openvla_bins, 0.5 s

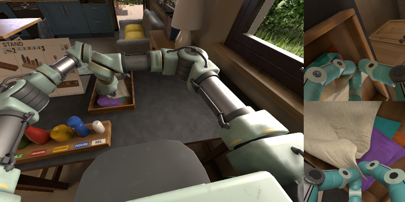R -221 -47 574, -28 28 92, -6 95 -31, 0, tips 0 -1 139, 10 8 148, -7 6 146. L -295 -193 732, 5 11 99, -24 -96 12, 5, tips 0 15 147, 8 -3 146, -8 -3 146. Base. Head -10 48. Camera 478, 0 -66 -75

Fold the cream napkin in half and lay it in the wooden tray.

138 129 134 127 139 130 0 128 128 128 128 128 128 128 128 128 128 128 128 128 128 128 0 128 128 128 128 128 128 128 128 128 128 128 128 128 128
